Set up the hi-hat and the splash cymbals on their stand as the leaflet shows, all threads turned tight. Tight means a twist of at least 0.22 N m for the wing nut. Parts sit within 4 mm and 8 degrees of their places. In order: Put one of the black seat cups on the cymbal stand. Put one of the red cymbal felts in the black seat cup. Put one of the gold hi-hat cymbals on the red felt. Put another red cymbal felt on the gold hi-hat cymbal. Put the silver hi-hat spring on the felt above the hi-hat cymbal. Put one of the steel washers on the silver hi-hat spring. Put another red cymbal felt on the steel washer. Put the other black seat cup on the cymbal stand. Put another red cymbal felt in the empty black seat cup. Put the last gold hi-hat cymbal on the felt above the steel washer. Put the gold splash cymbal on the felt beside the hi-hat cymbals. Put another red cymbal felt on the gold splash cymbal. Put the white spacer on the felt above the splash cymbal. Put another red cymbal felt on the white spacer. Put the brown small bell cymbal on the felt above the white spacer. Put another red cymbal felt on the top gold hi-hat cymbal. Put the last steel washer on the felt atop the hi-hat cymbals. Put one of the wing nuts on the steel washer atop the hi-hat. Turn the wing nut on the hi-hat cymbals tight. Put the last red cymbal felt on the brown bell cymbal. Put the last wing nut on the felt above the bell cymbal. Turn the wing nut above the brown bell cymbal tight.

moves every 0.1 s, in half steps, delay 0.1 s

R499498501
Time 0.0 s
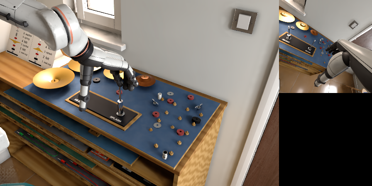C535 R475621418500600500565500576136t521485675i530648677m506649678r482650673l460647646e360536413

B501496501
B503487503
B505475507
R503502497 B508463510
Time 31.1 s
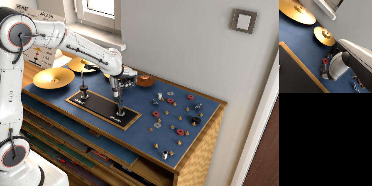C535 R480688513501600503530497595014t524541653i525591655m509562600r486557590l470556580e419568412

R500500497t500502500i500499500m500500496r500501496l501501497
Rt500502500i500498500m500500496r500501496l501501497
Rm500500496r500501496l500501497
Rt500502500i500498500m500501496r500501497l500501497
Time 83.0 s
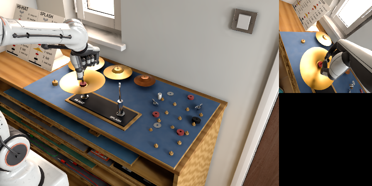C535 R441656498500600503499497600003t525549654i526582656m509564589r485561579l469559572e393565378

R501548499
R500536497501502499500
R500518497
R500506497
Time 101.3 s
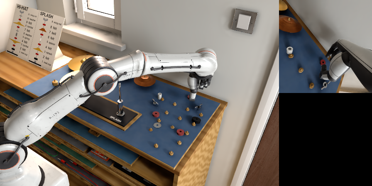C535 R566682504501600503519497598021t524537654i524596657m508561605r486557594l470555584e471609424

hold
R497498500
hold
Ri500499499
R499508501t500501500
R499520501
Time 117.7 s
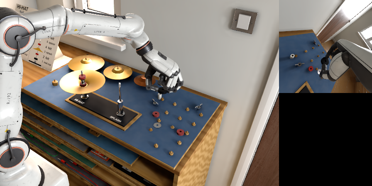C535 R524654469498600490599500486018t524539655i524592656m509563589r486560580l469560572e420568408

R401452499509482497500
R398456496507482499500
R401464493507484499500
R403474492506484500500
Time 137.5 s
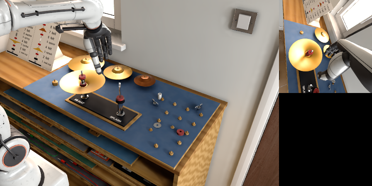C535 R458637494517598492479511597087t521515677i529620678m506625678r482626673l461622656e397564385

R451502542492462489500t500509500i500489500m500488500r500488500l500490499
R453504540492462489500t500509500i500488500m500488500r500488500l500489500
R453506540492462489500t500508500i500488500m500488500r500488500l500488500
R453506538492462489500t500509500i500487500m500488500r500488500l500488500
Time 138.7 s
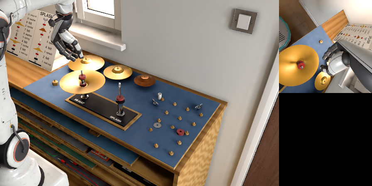C535 R430643521549587504419543540025t522542676i529589678m506589678r482590673l460594655e405566407

R461518532493460487500
R460520533492460489500
R463524533493460490500
R464526532494460489500
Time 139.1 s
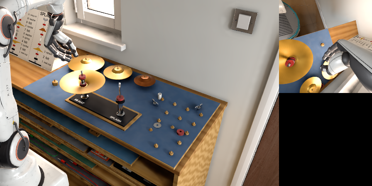C535 R421647529554583515416553511024t522543677i529589678m506589678r482590673l460594655e404568417

R466528534494462489500
R466532534493460490500
R467536532493460490500
R468540534494460489500
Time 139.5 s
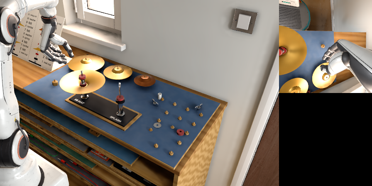C535 R414654538554579528422560483024t522543677i529589678m506589678r482590673l460594655e402571426

R473544535494460489500
R474552536494460489500
R481554535496462490500
R490552530494466491500
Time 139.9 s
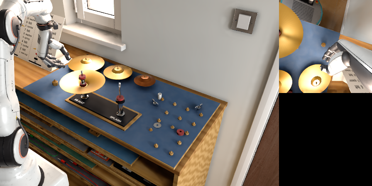C535 R407665547551576540436565459024t522543677i529589678m506589678r482590673l460594655e399576436

R500544523496474493500
R504532516500486497500
R507520510
R506510503500498500500
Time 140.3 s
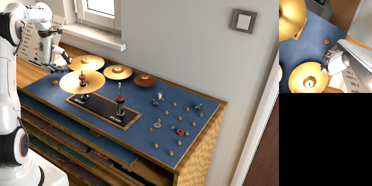C535 R407674552548575546446566448024t522543677i529589678m506589678r482590673l460594655e398581443

R501502501
hold
hold
hold
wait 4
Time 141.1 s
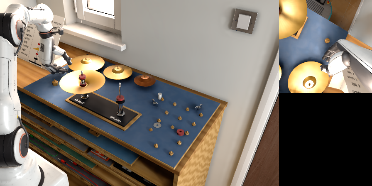C535 R407675553547575546447566447024t522543677i529589678m506589678r482590673l460594655e398582444

R501496496
hold
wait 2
R514510509
R527520522
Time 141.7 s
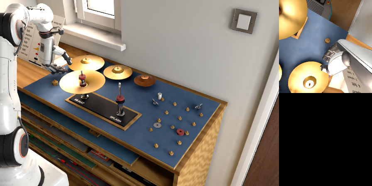C535 R407674553547575546447566447024t522543677i529589678m506589678r482590673l460594655e398582444

R535518530
R535506530503500500500
R527496522507500496500
R517492512513500487500
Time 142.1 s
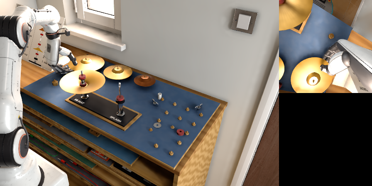C535 R414678559547575546446566447024t522544677i529589679m506589678r482590673l460594655e400586449

R506488503519500479500
R497484494523500478500
R490484490524500476500
R489488486524500476500
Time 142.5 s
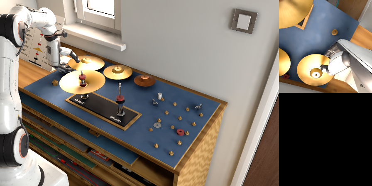C535 R416676561556562554456578456024t522544677i529589679m506589678r482590673l460593655e398582445

R487492487521498479500
R487492487519498482500
Rr500500499
R497496494503500497500
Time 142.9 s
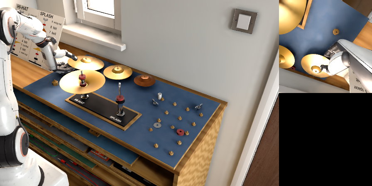C535 R415673559565542563470591470024t522544677i529589679m506589678r482590673l460593655e394578437

hold
hold
Rt500504500i500495500m500496500r501500500l501497500
Rt500506500i500493500m500494500r500501500l501495500
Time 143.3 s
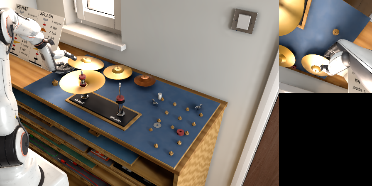C535 R414673559565541564471591471024t522543677i529589679m506589678r482591672l460593655e394577437

Ri500493500l500495500
Rt500505499i500500499m500501499l500495500
Rt500505500l500495500
Rl500495500
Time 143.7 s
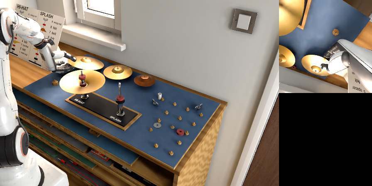C535 R414673559565541564471591471013t522550677i529584678m506585678r482592672l461587655e394577437

Rt500503500l500495500
Rt499505500l500495500
Rl500495500
Rt500504500l500495500
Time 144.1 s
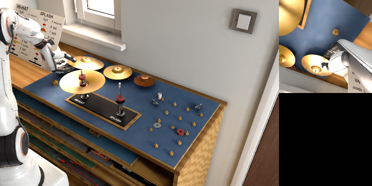C535 R414673559565541564471591471010t521555677i530586678m506587678r482592672l461581655e394577437

Rt500500499l500503500
Rt501505498i500496499m500499500l500506500
Rt501514495i500491498m500496499r500499500
Rt502522492i500487496m500494498r500498499
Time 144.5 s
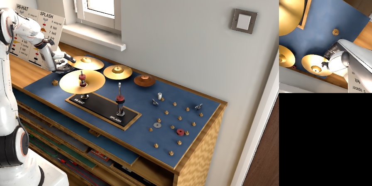C535 R414673559565541564471591471005t522559675i530585678m506587678r482592672l461583655e394577437

Rt502519492i500489496m500495498r500497499
Rt502517493i499488496m500495498l500499500
R500498497501500499500
R497492494509500492500
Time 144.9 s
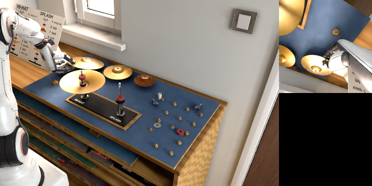C535 R415673559566541564471591472000t522565674i530583677m506584677r482589671l460584655e394577437

R496484493517500483500m500495498
R494478491523500478500i499487495
R494478491524500473500
R493476493526500472500
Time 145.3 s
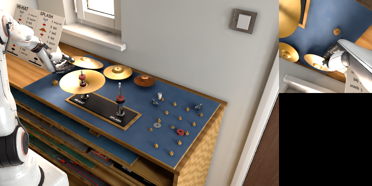C535 R414669558570523568483597484000t522565674i529582677m506584677r482589671l460583655e392576434

R493476493527498473500
R496474493527498473500
R496472493526500472500
R496468496526500472500
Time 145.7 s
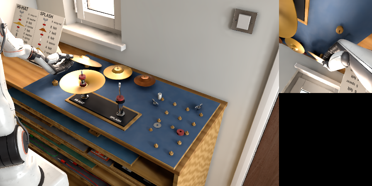C535 R414663558572496570503600503000t522564675i529582677m506584677r482589671l460583655e389576433

R496466496527500473500
R497468497524498476500t502520491i500488496m500496499
R497472497520498480500
R500478497513500487500
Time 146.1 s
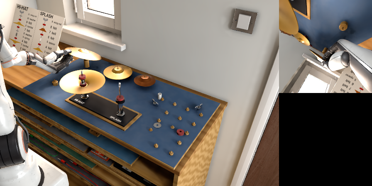C535 R412656557568472567520596520000t522563675i529582677m506584677r482589671l460583655e386577435

hold
R501496499503500497500
R501496499503500497500
hold
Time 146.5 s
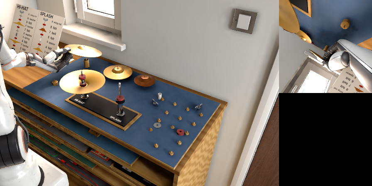C535 R412654557567467566523594523000t522563675i529582677m506584677r482589671l460583655e385578435

hold
hold
R503484469501504499500
R508470439501510499500
R510456415501514499500
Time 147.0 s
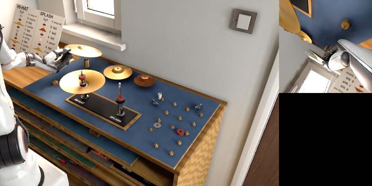C535 R413653555568467565524594523000t522563675i529583677m506584677r482589671l460583655e385577434

R512452404501518499500
R511452400500522500500
R511454397500524500500
R510460395501524499500
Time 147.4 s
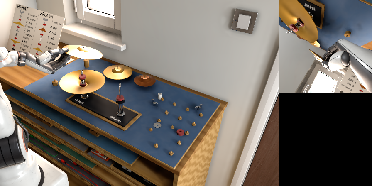C535 R415644535575468558526595519000t522563675i529582677m506584677r482589671l460583655e388570421

R510468395501524499500
R507478393501524499500
R508488391503524500500
R507502395503522500500
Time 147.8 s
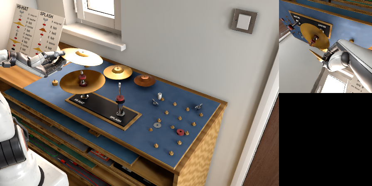C535 R417638511584470546527595514000t522563675i529582677m506584677r482589671l460583655e392566408

R505514405501518499500
R505518428
R505516456
R505508476
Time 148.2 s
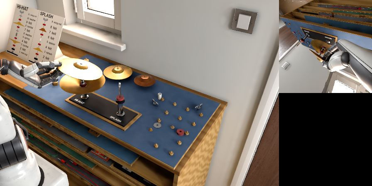C535 R418640492588470537528596511000t522563675i529582677m506584677r482589671l460583655e395565400

R503504489
R501500496
R503500497501502499500
hold
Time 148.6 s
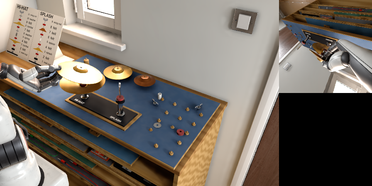C535 R418642488588470536528595511000t522563675i529583677m506584677r482589671l460583655e395565400

hold
hold
hold
R501498499500500497500
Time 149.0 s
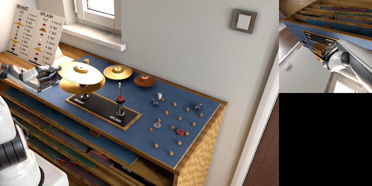C535 R418642488589470535528595511000t522563675i529583677m506584677r482589671l460583655e395565400

hold
hold
hold
hold
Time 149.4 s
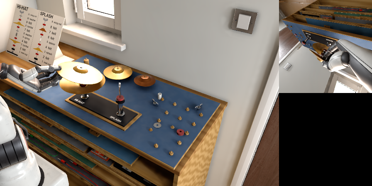C535 R418642488589470535528595510000t522563675i529582677m506584677r482589671l460583655e394565400

hold
hold
R504506499
R504512499
R501516499
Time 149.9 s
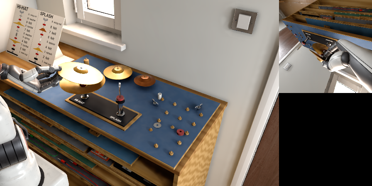C535 R419643488589470535528595510000t522563675i529583677m506584677r482589671l460583655e394565400

R501514499500500500500
R501508499496500510500
R503502497491500520500
R501498499491500525500
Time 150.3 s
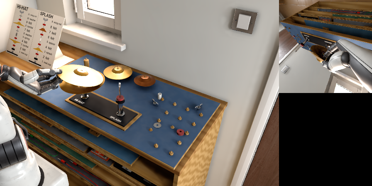C535 R418646488590475536523597508000t522563675i530582677m506583677r482589671l460583655e394565401

R501498499493500524500
R501498499494500514500
R501498499497500506500
R501500499500500503500
